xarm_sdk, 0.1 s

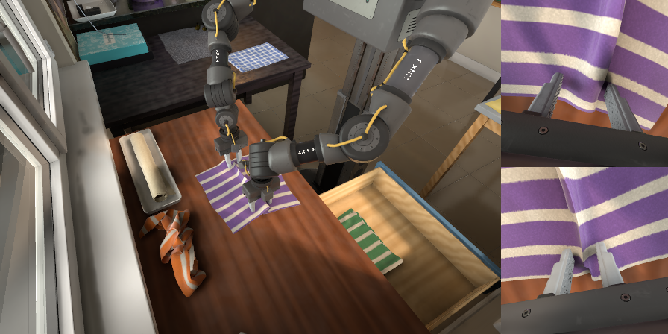R 490 -35 819, 1 14 -99, 100 -4 1, 30. L 499 170 817, 0 0 -100, -100 2 0, 55. Camera 783 602 1606, -32 -57 -76, -86 51 -1
right.set_servo_cartesian([489.6, -35.2, 818.9, 179.7, -8.1, 88.0])
right.set_gripper_position(234)
left.set_servo_cartesian([499.0, 170.0, 816.9, -179.9, -0.1, -90.9])
left.set_gripper_position(428)

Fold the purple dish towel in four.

right.set_servo_cartesian([489.8, -35.2, 816.7, 179.7, -8.1, 88.0])
left.set_servo_cartesian([499.1, 170.1, 814.7, -179.9, -0.1, -90.9])
